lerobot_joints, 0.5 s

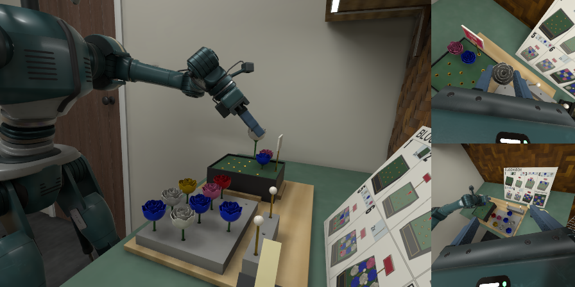R joints 67 63 -9 127 -85 88 30, 397 -232 492, 69 52 -50, 54 -83 -12, 110. L joints 78 24 -76 93 -143 95 83, 602 127 224, 63 25 -74, 37 -93 1, 43. Torso joints 414. Base. Camera 689 -475 322, -30 93 -23, 95 32 4
{"right_j1.pos": 66.8, "right_j2.pos": 62.8, "right_j3.pos": -8.9, "right_j4.pos": 126.6, "right_j5.pos": -85.1, "right_j6.pos": 88.4, "right_j7.pos": 30.0, "right_grip.pos": 100, "left_j1.pos": 77.8, "left_j2.pos": 24.4, "left_j3.pos": -76.2, "left_j4.pos": 93.0, "left_j5.pos": -143.4, "left_j6.pos": 95.4, "left_j7.pos": 82.8, "left_grip.pos": 39, "t1.pos": 414.3, "forward.pos": 0.0, "left.pos": 0.0, "turn_left.pos": 0.0}

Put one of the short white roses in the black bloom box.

{"right_j1.pos": 67.1, "right_j2.pos": 62.7, "right_j3.pos": -9.1, "right_j4.pos": 126.5, "right_j5.pos": -85.1, "right_j6.pos": 88.6, "right_j7.pos": 30.0, "right_grip.pos": 100, "left_j1.pos": 83.2, "left_j2.pos": 27.4, "left_j3.pos": -83.1, "left_j4.pos": 88.9, "left_j5.pos": -138.9, "left_j6.pos": 98.8, "left_j7.pos": 94.6, "left_grip.pos": 34, "t1.pos": 413.8, "forward.pos": -0.1, "left.pos": 0.1, "turn_left.pos": 0.0}
